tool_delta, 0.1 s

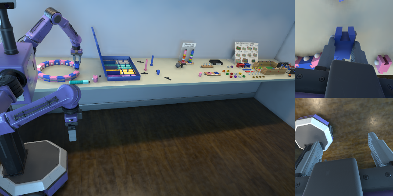R -256 687 666, 0 100 0, 31 0 -95, 94. L -534 817 1658, 0 100 0, 99 0 10, 34. Base. Camera 937, 8 56 82, 99 -14 0

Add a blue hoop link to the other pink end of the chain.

R500500500500500500500 L500500511500500500466
